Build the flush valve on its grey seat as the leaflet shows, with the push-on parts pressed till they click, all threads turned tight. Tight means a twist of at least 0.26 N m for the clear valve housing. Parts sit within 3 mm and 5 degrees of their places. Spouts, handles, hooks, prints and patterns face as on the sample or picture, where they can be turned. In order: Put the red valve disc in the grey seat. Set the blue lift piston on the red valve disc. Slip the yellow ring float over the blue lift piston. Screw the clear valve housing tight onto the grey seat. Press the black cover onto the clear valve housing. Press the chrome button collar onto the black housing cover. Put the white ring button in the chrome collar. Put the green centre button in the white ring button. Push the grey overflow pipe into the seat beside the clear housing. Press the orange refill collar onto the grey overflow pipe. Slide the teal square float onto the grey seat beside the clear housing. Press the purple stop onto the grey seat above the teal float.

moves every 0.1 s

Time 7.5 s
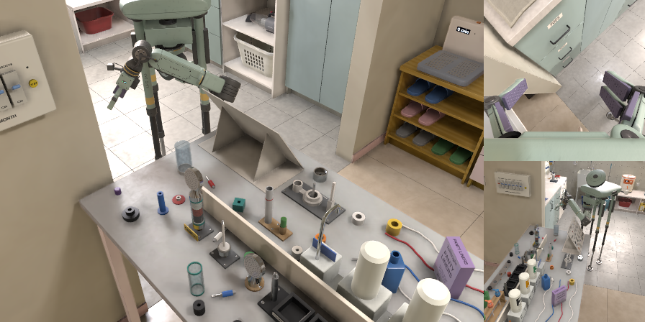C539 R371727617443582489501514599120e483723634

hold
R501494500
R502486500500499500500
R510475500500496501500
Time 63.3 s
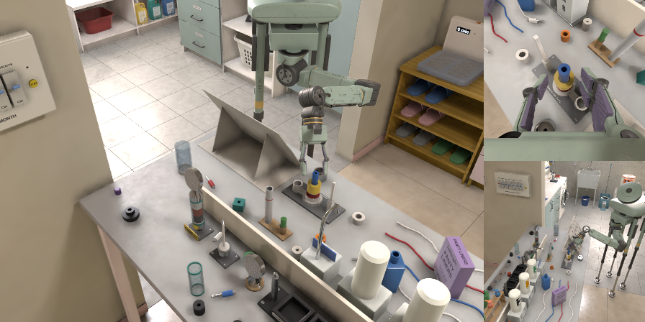C539 R559735522502574433400500497059e621721620

R495451499503499504500
R490447498504498507500
R486448499506497510500
R481451501508496512500
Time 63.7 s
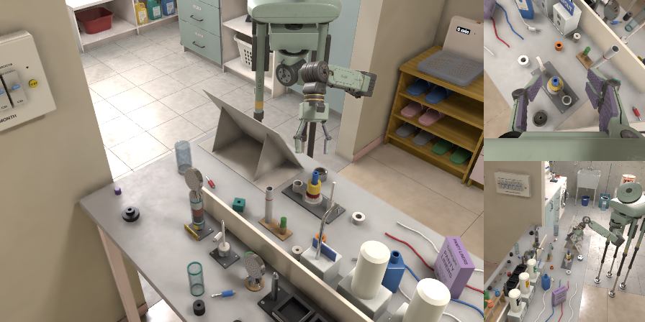C539 R554711521495579439401488493078e614708616

R476455503509494513500
R472461504510493513500
R469466505512494512500
R465472507513493511500
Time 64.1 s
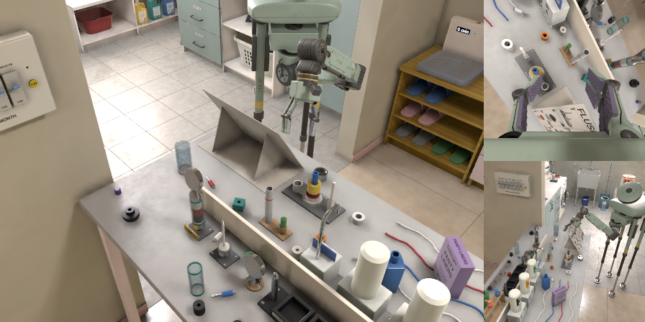C539 R543697523486586450405473482078e600697609

R461476509513492510500
R456481511514492507500
R453486513515493504500
R450492514515493501500
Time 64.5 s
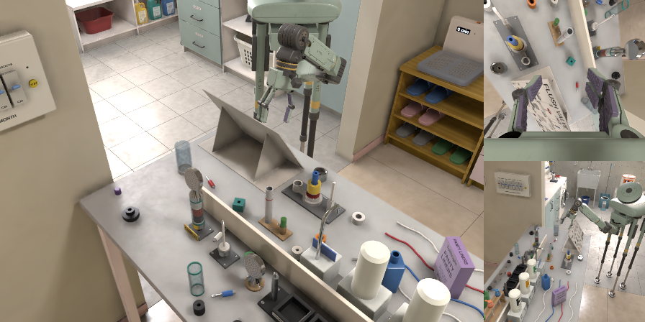C539 R524688528480593468412469464078e580687604

R448497514514494499500
R448502515512495497500
R448506516510495496500
R448510516509496495500e441493505
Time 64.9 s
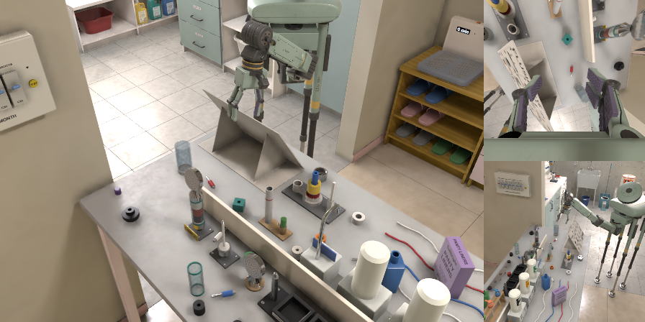C539 R501688535486598485415481452078e554681603

R450514515508497494500e443492511
R451516516506498494500e446495512
R453518516505498495500e450502512
R454522516504499496500e456508510
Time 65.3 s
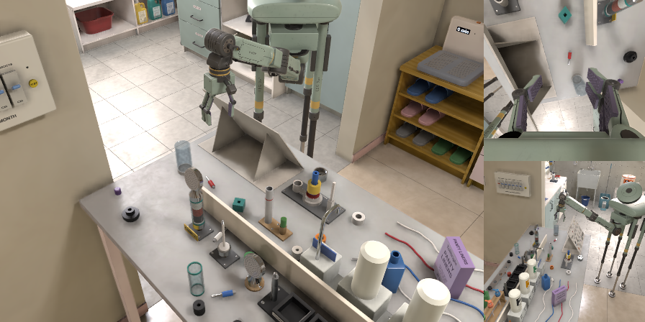C539 R478696544496600496415495447078e529680608

R454526515503499497500e461512508
R456530515502499498500e472513503
R458532515502500498500e481514501
R461534515e491513496
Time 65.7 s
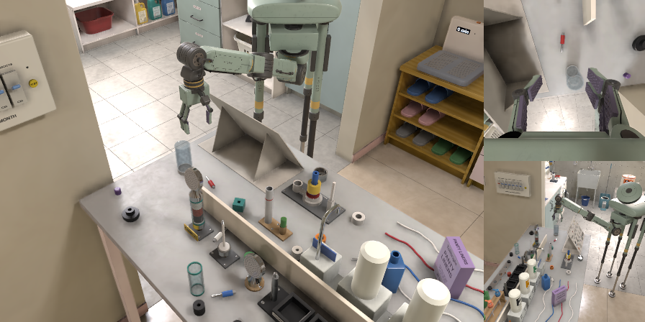C539 R459710551500600500416500446078e516686611

R463536515
R471536512
R477534511
R485526508
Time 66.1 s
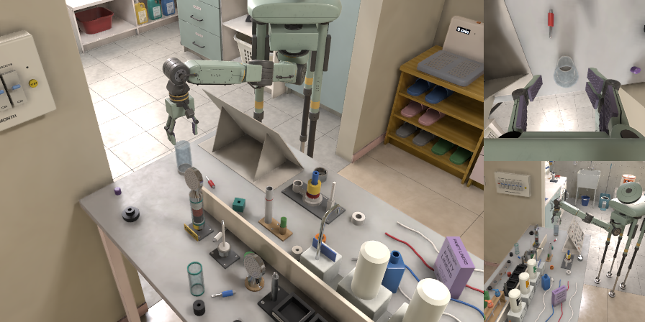C539 R447725556500600499416500446078e516691607

R492517505
R497507502
hold
R500500500501500500500
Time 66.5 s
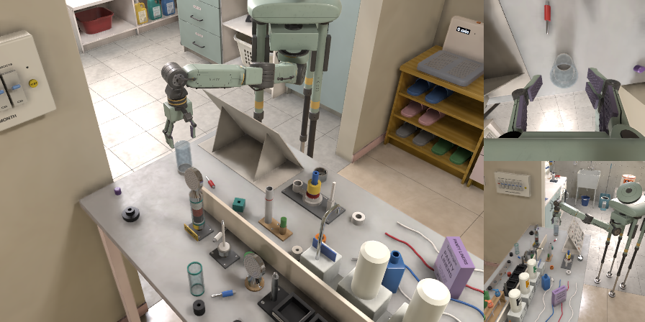C539 R445728557500600500416500446078e517693606

hold
hold
hold
Re500496502
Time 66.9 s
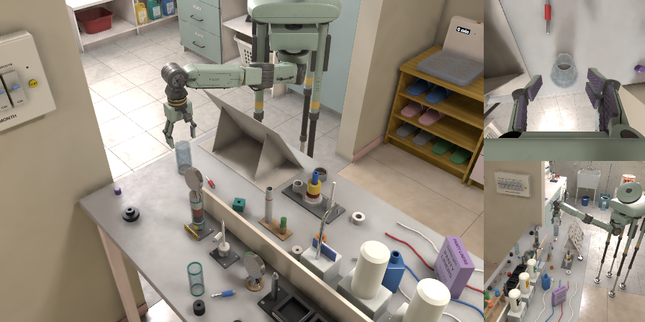C539 R445728557500600500416500446078e517693606

Re500492504
Re500490505
Re499489506
Re499490506
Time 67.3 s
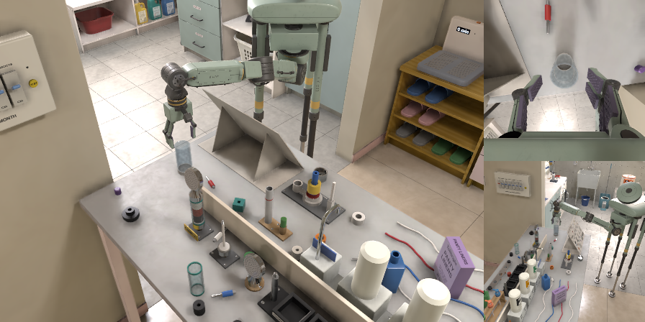C539 R445728557500600500416500446078e516689608

hold
hold
hold
R499506500
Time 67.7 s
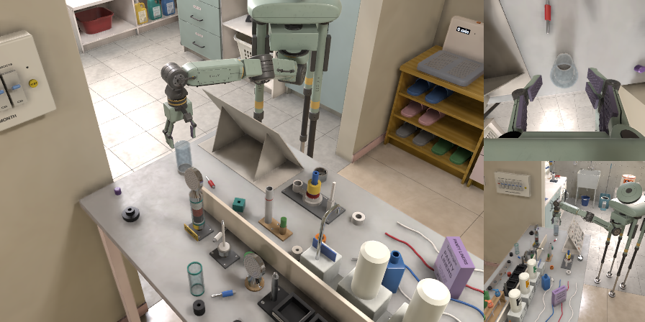C539 R445728557500600500416500446078e516688609

R499513501
R499522501499500500500
R500527500
R500527500
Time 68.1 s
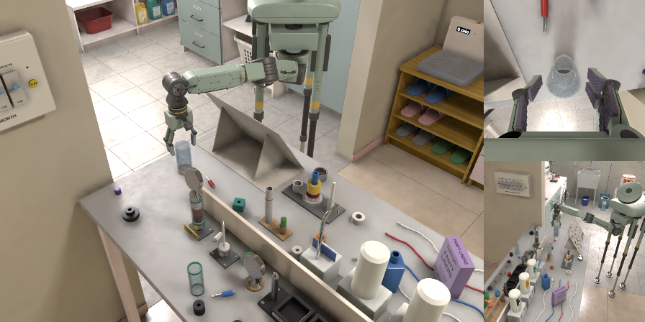C539 R445738557500600499416500446078e520689606

R500523500
R500517500
R500511500
hold
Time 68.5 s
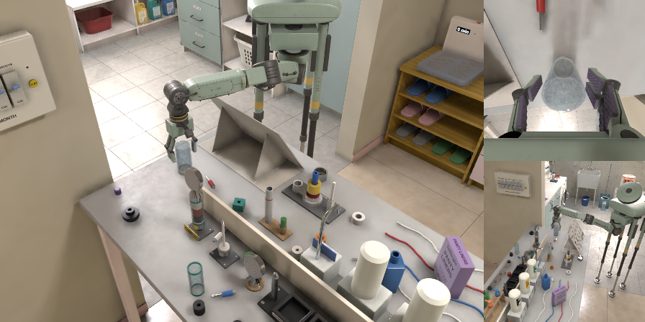C539 R445745557500600499416500446078e522691605

hold
R500499500500500500471
R500500500
hold
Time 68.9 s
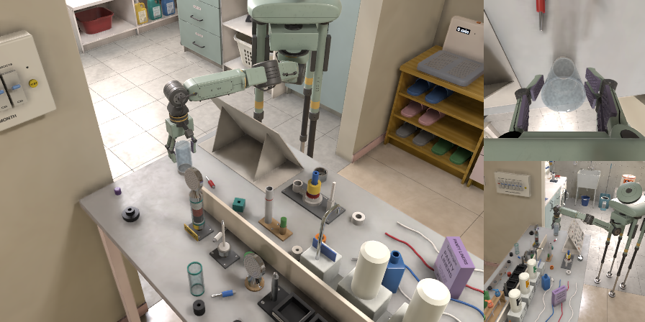C539 R445745557500600499416500446072e522691604

hold
hold
hold
hold
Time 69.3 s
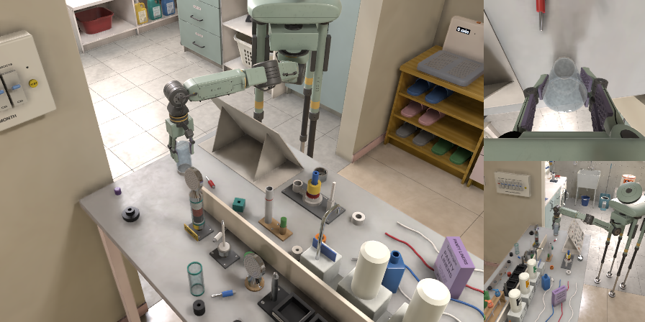C539 R445745557500600499416500446054e522691604

hold
hold
hold
R502493499
R506486497
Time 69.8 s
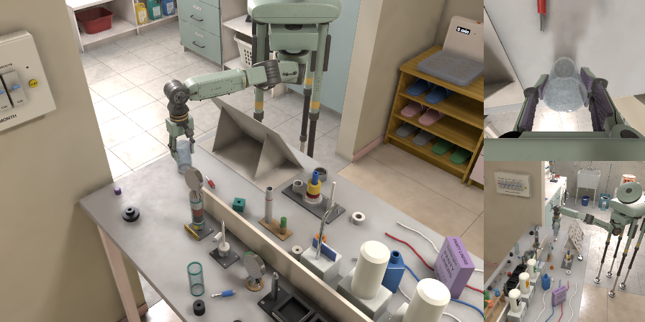C539 R446743557500600499416500446054e522691605

R519480490500498500500
R532478483500495500500e522495494
R541475478499491500500e528496492
R543475476499486500500
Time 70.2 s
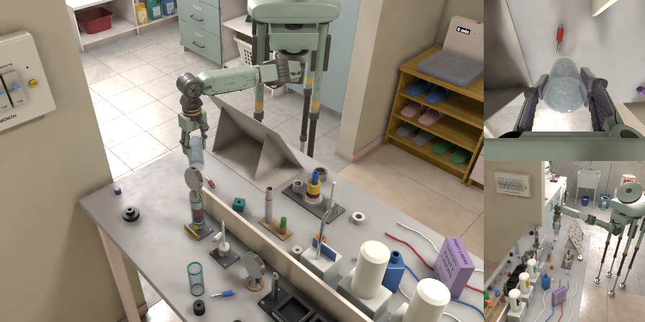C539 R460733549500600498422499438054e530688603

R542475476498481500500
R542474475497477501500e521492500
R543475474497472501500e521495499
R544476473497468502500e518494501
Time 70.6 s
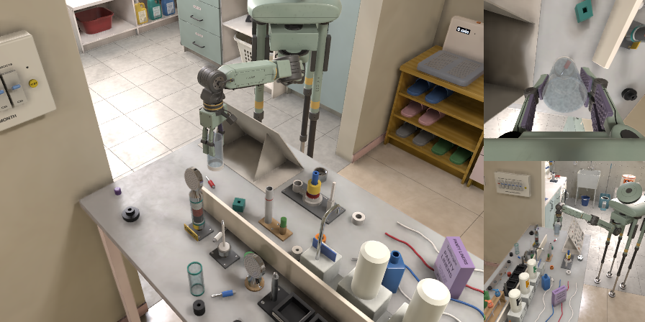C539 R478722538499600494451495413054e540685602

R543476473496464503500
R543477474495461503500
R543478473495458504500e514495501
R543480473495458505500e513498499
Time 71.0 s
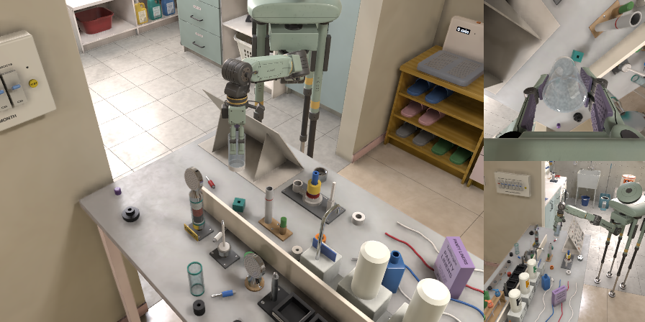C539 R495713527499599488501488401054e547682603

R545482474495460506500e513498501
R547483476496462506500e512497502
R549485479497465506500e511498501
R549489483498471505500e510500500
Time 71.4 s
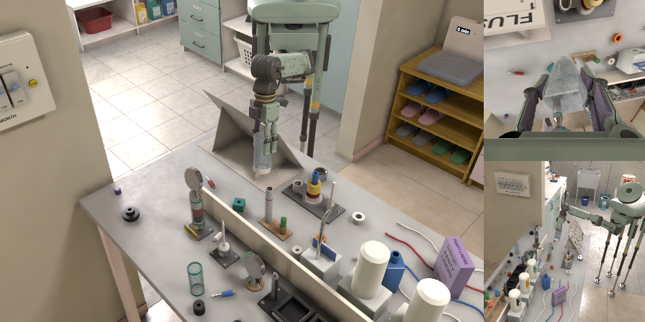C539 R518705516499598481561486422054e552681603

R552494488500478503500
R555498494503484502500
R555503500504490501500
R553507506504495500500
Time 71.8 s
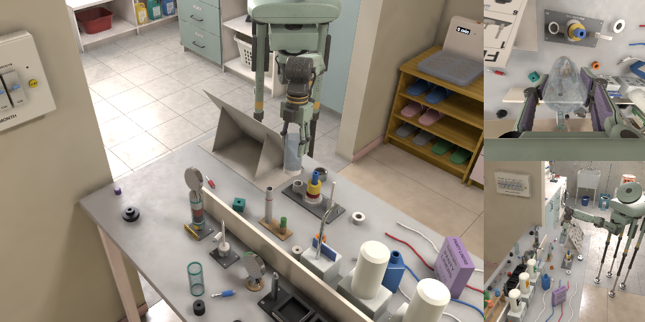C539 R542705514500599484577490437054e559682603

R548509511503498499500
R542510514503500499500
R529508512
R518505508
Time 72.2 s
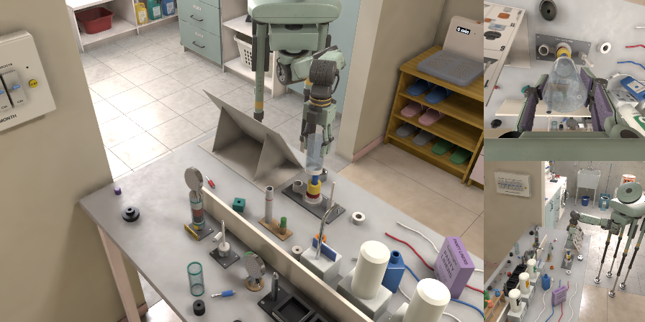C539 R557709518501599488577492437054e577680607

R508502504
hold
hold
hold
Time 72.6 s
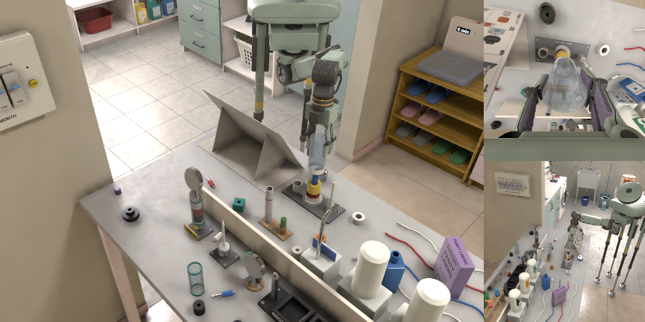C539 R559709519501599488577492437054e580680609

R500507497503500500500
R500516495506500501500
R500525494507500501500
R500529495506500500500
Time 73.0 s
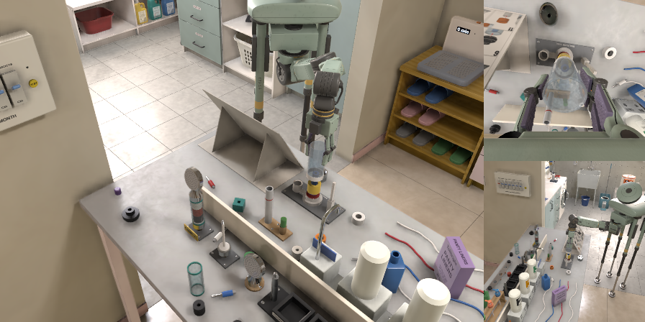C539 R559717517500600496577498437054e575685604

R500525497504500499500
R500520498
R501519500
R501520501
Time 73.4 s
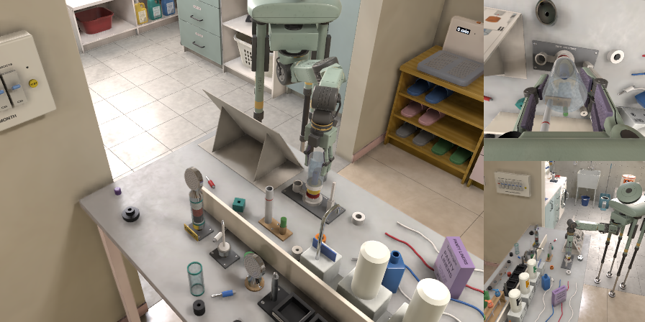C539 R559727516501600498577498436054e577689602

R500523500500500501500
R499525500
R500520500
R500513500
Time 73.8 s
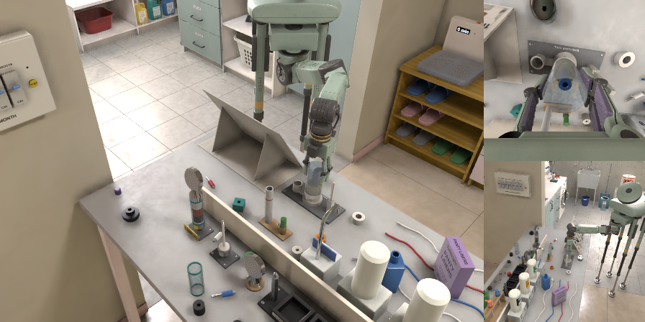C539 R559736516500600499577499436054e583691603

R500508500
R500508500
hold
hold
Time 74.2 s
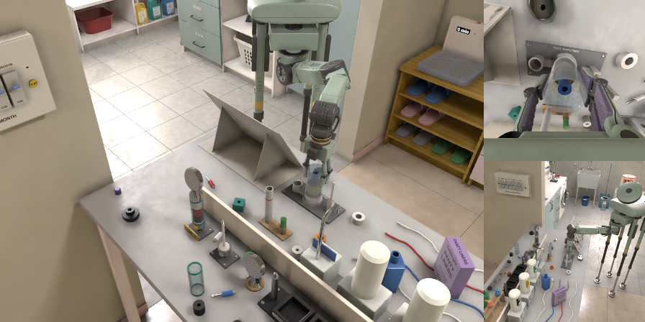C539 R559738516500600499577499437054e584692603

R499501499500513500500
R499501499500528500500
R499501500500541499500
R499501500500550499500
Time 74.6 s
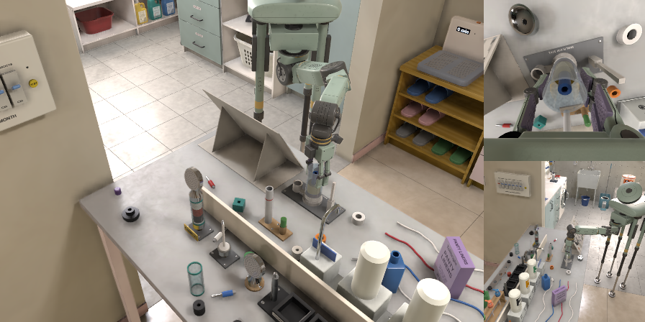C539 R559738516500600499540499408054e584693603

R499501500499553499500
R499501500499554499500
R499501500499556499500
R498501500499554499500
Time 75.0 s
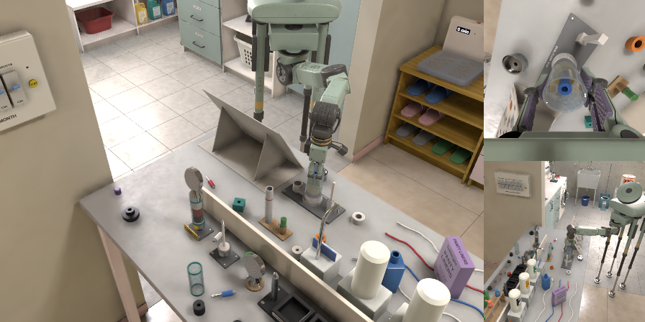C539 R560739516500600500461499408054e584695602

R498501500499555499500
R498501500499555499500
R499501501499554499500
R499501501499555500500
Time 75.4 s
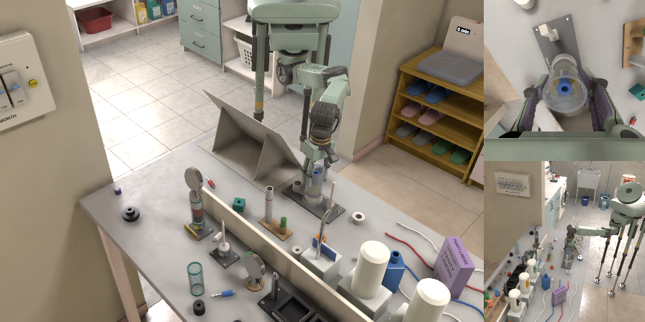C539 R559739516500600498406500465054e585697602

R499501501500555500500
R499501501500555499500
R499501501500554499500
R499501501500555498500
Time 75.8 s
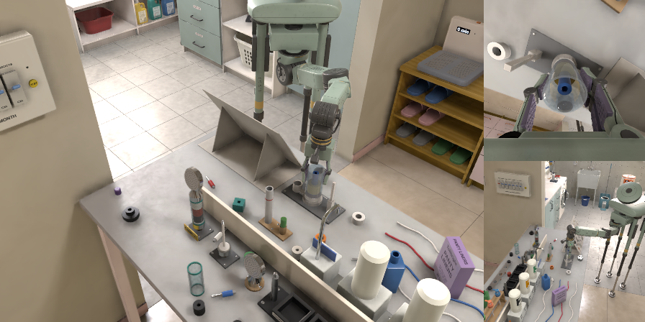C539 R559739516499600499411499545054e586698601

R499501501499555498500
R499501501499554498500
R499501501499554498500
R500501501498554497500
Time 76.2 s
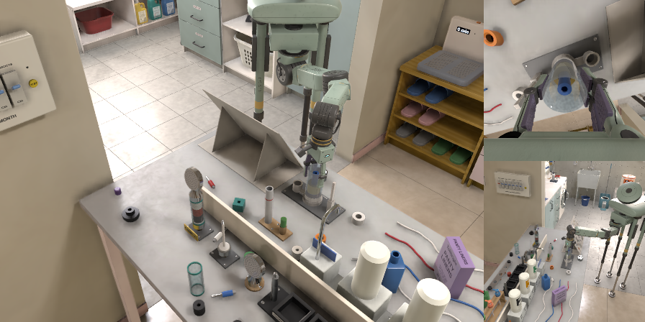C539 R559739516498600500471500596054e585700600

R500501501498555497500
R500501501498556498500
R500501501498555499500
R500501500498555499500
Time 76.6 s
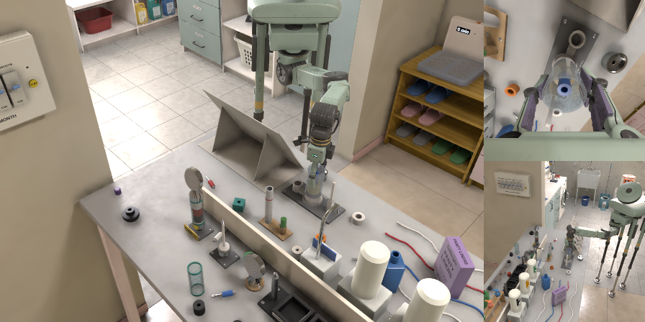C539 R559739516500600500543500590054e585701600

R500501500498554499500
R500501500499555500500
R500501500499555500500
R500501500499552500500
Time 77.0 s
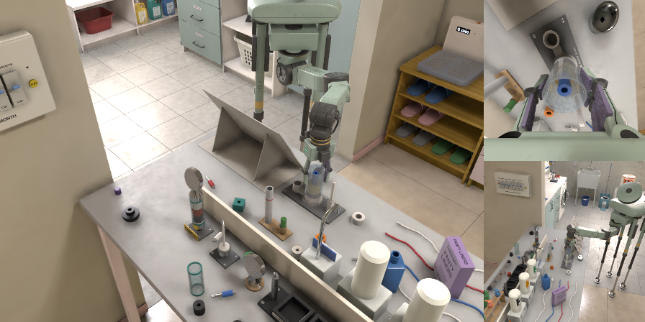C539 R559739516500600499598500521054e586702600

R500501500499543500500
R500501500499531500500
R500501500499517500500
hold
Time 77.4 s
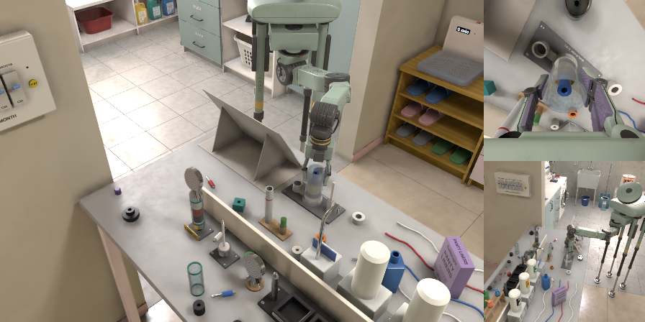C539 R559739516500600499599500483054e586702600

R500501499500501500500
hold
hold
R500501500500500500512
hold
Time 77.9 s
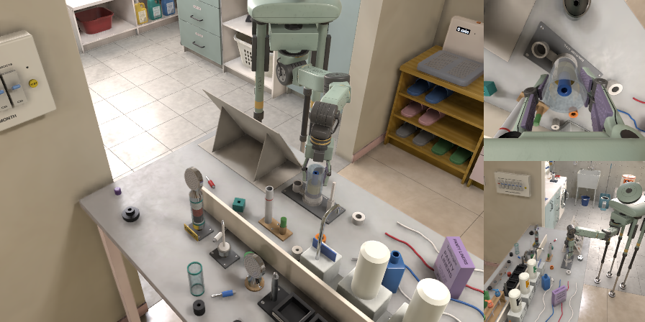C539 R559739516500600499598500482054e586702600

hold
hold
R500500500500497500500
R500500500500486500500
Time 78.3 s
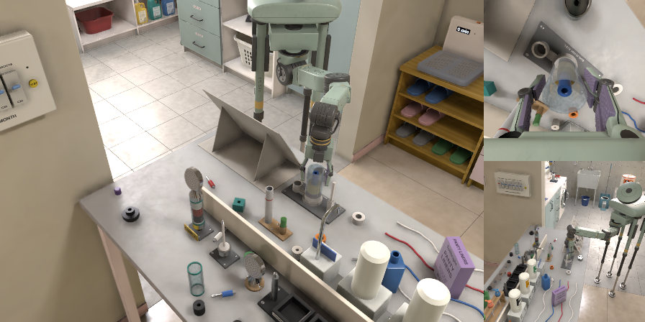C539 R559739516500600499599500483066e586702600

R500500500500473500500
R500499500500460500500
R500500500500450501500
R500500499500445501500
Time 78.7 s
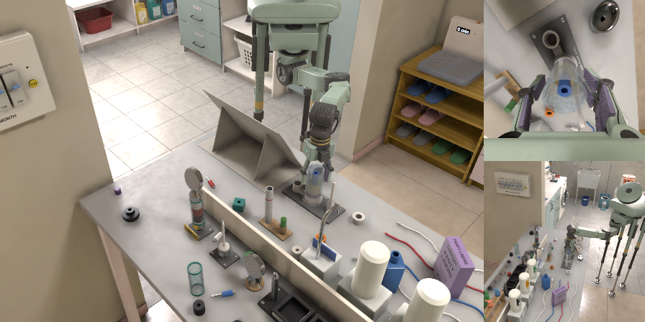C539 R559739516500600499595500530066e586702600

R500500499500446501500
R499500500500446501500
R500500500500445501500
R501499500500445501500
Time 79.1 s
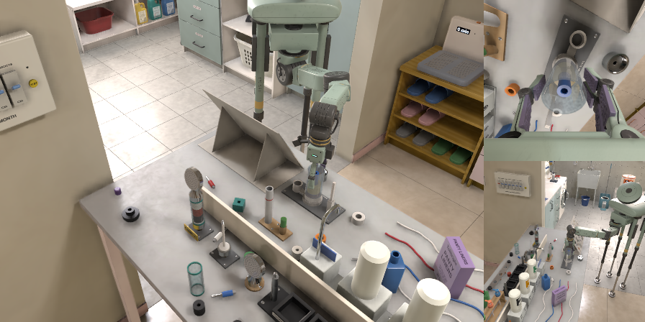C539 R559740516500600498532502595066e586701600

R500500500500446501500
R500500500500446501500
R500500500501446501500
R500500500501445501500
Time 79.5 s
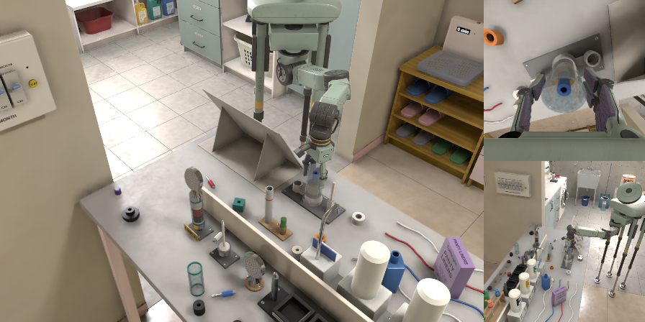C539 R559739516500600498462501593066e586700601

R500500500500445501500
R500500500500446501500
R500500500500446501500
R500500500500445501500
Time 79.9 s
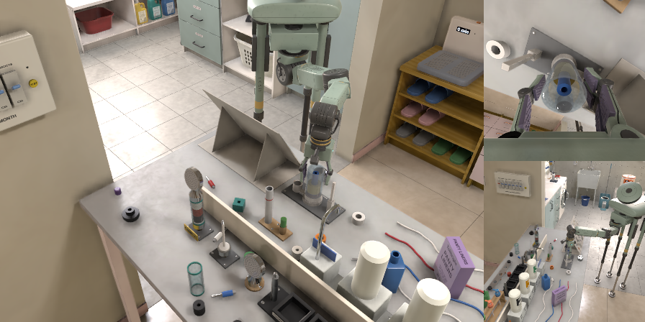C539 R559739516500600499403500524066e586699601

R500500501500446501500
R500500501500446500500
R500500500501445501500
R500500499500446501500
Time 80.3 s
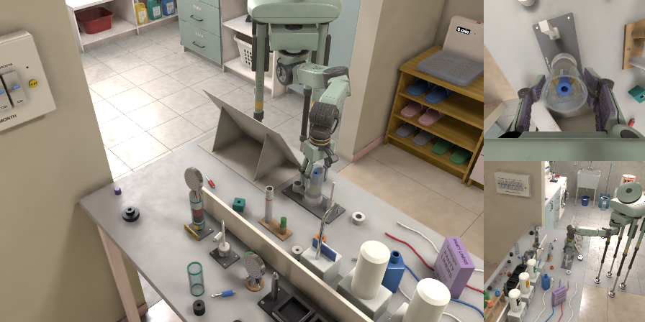C539 R559739516500600499417499445066e586697602

R500500500500446501500
R500500500500446501500
R500500500500446501500
R500500500501446501500
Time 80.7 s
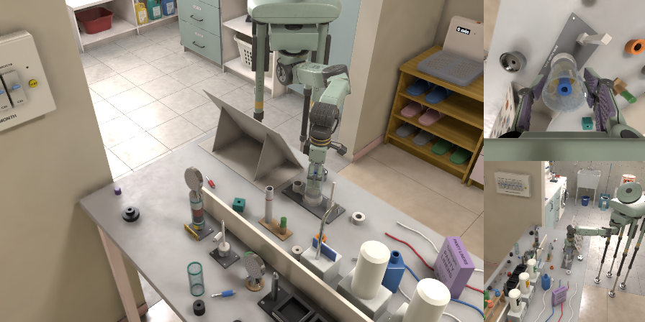C539 R559739516500600498485498401066e585696602

R500500500501446501500e497493502
R500500500500445501500
R500499500500448501500
R500500500500457501500
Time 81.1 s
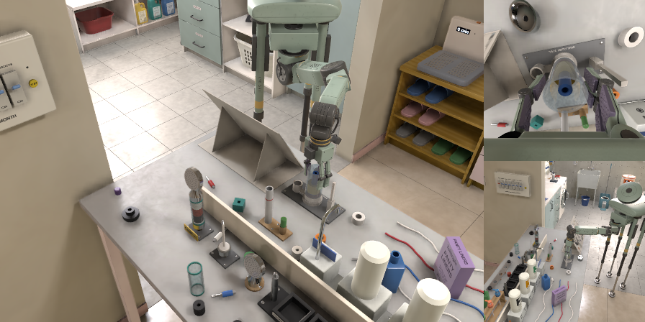C539 R559739516500600499553499415066e584693603

R500500500500468500500
R500500500500483500500
R500500500
hold
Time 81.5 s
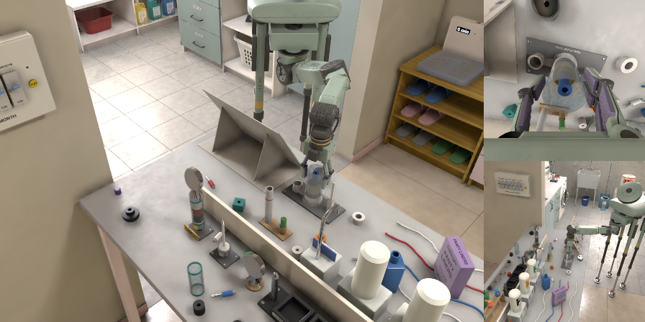C539 R559739516500600498582499442066e584692603

R500500500500500500483
hold
hold
hold
